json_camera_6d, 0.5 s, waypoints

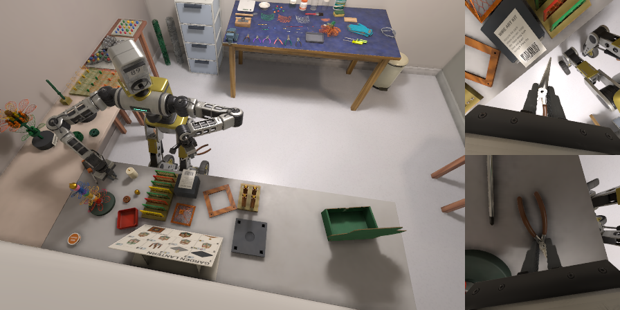R -721 133 1353, 2 50 86, 41 -79 45, 15. L -227 -1 1233, 2 50 86, -48 -75 45, 17. Base. Camera 1232, -2 -50 -86
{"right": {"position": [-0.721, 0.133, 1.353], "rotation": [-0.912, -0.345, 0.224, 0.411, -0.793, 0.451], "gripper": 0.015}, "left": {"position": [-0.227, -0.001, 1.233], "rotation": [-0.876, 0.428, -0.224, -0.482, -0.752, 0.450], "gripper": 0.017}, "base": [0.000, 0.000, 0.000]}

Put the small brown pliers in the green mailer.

{"right": {"position": [-0.731, 0.021, 1.240], "rotation": [-0.958, -0.237, 0.163, 0.287, -0.831, 0.477], "gripper": 0.000}, "left": {"position": [-0.227, -0.002, 1.233], "rotation": [-0.876, 0.428, -0.223, -0.482, -0.752, 0.450], "gripper": 0.001}, "base": [0.000, 0.000, 0.000]}
